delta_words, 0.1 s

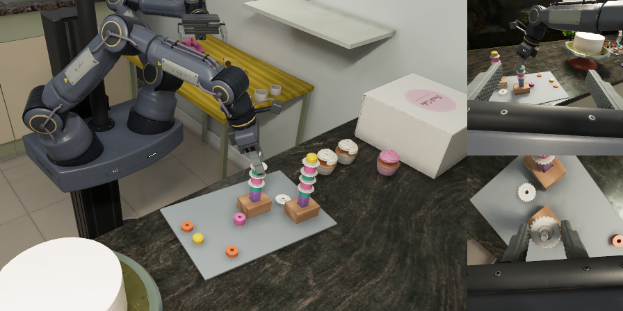R 102 626 874, 38 92 -2, -5 0 -100, 41. L -60 435 1219, 17 7 -98, -99 1 -17, 110. Camera 786, 3 57 82, 100 -6 0

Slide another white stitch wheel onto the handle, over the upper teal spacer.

R down 1 tipaway 0 open 14 L right 0 tipaway 0
